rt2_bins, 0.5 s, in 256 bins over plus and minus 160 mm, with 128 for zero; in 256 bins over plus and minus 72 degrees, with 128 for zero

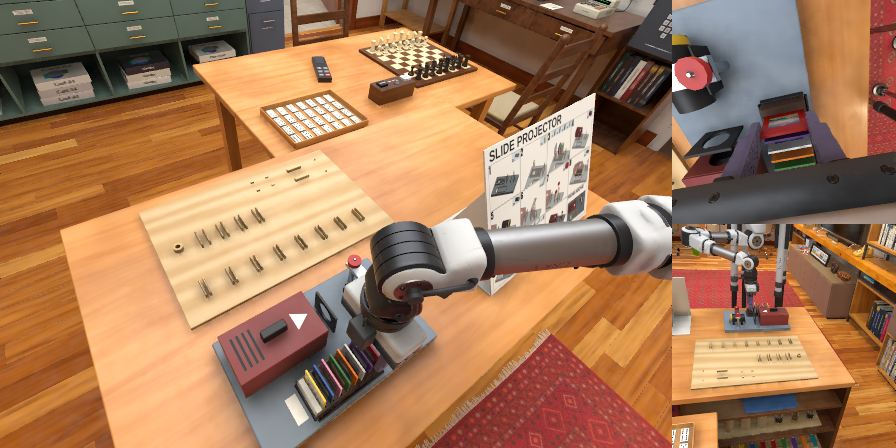R 568 63 81, 0 0 -100, -94 -35 0, 49. Base. Camera 402 205 578, 62 -24 -75, -26 -96 9

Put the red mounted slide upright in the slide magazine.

0 128 128 121 128 128 128 152 128 128 128
